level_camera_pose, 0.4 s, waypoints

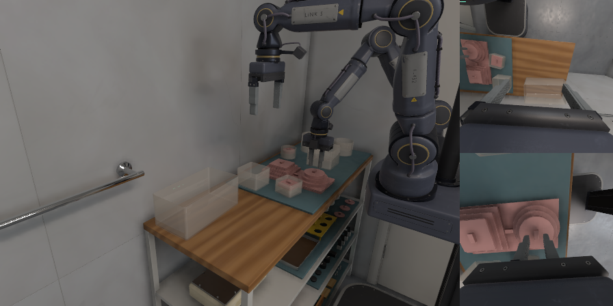R 352 436 1080, 0 100 0, 78 0 -63, 28. L 102 147 792, 0 100 0, -63 0 -78, 110. Base. Camera 534, 0 34 94, 100 0 0
R588609520500600500578500437028 L525537448500600500437500422110 B500500500

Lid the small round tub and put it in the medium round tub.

R588614520500600500578500437028
